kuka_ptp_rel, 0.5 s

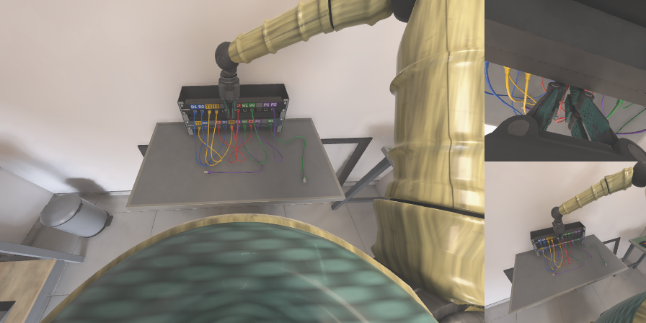R joints 121 16 50 95 -59 -61 60, 761 17 183, 1 1 -100, 0 -100 -1, 11. Torso joints 736. Base. Head -3 54. Camera 124 -4 675, 59 -3 -81, -5 -100 0

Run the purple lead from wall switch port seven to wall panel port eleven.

PTP_REL {A1 0.72, A2 0.21, A3 0.13, A4 0.47, A5 0.39, A6 -0.23, A7 0.04}
GRIP(26.4)
